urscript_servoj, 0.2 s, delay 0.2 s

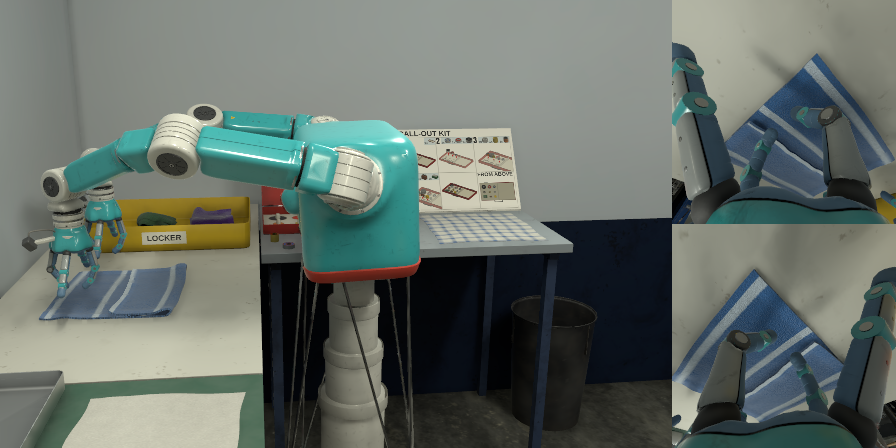R joints 100 24 -104 48 -61 74 37, 599 -119 72, -1 1 -100, -100 0 1, 26, tips 0 -20 124, 96 0 108, 0 19 123, -96 0 108. L joints 107 22 -125 48 -41 68 30, 603 137 76, 0 1 -100, 100 0 0, 25, tips 0 19 123, 97 0 108, 0 -19 123, -96 0 108. Torso joints 379. Base. Camera 172 1534 573, -8 -96 -26, -100 8 0
servoj([1.7469, 0.4222, -1.8229, 0.8310, -1.0652, 1.2987, 0.6462]) # right
rq_move(203) # right
set_thumb([0.000, -0.020, 0.124]) # right
set_index([0.096, 0.000, 0.108]) # right
set_middle([0.000, 0.019, 0.123]) # right
set_ring([-0.096, 0.000, 0.108]) # right
servoj([1.8732, 0.3900, -2.1853, 0.8359, -0.7108, 1.1830, 0.5294]) # left
rq_move(204) # left
set_thumb([0.000, 0.019, 0.123]) # left
set_index([0.097, 0.000, 0.108]) # left
set_middle([0.000, -0.019, 0.123]) # left
set_ring([-0.096, 0.000, 0.108]) # left
set_torso([0.379])
set_base([0.000, 0.000, 0.0000])

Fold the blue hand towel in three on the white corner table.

servoj([1.7537, 0.4349, -1.8243, 0.8592, -1.0678, 1.2909, 0.6595]) # right
rq_move(204) # right
set_thumb([0.000, -0.020, 0.123]) # right
set_ring([-0.097, 0.000, 0.108]) # right
servoj([1.8845, 0.4006, -2.1874, 0.8641, -0.7133, 1.1712, 0.5394]) # left
rq_move(203) # left
set_index([0.096, 0.000, 0.108]) # left
set_ring([-0.096, 0.000, 0.109]) # left
set_base([0.059, 0.000, 0.0049])
